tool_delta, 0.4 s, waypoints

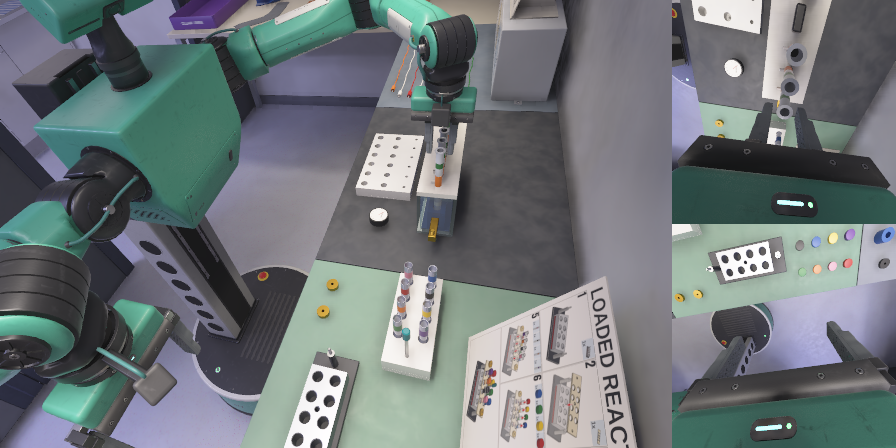R -267 427 148, 0 100 0, -28 0 -96, 110. L 138 497 633, -1 100 0, 96 1 -29, 31. Base. Camera 748, -11 74 67, 99 15 0

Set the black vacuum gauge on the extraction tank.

R500500500 L498465468500500494535 B500500500
